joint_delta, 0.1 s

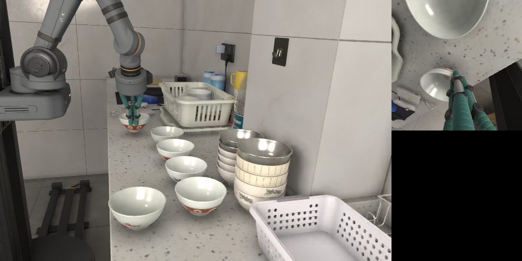R joints 65 -57 16 138 33 38 -47, 387 -71 70, 6 36 -93, -13 -92 -37, 7. Torso joints 717. Camera 301 -1156 394, 27 91 -31, 96 -27 5

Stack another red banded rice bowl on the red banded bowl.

R467525448466427565595493
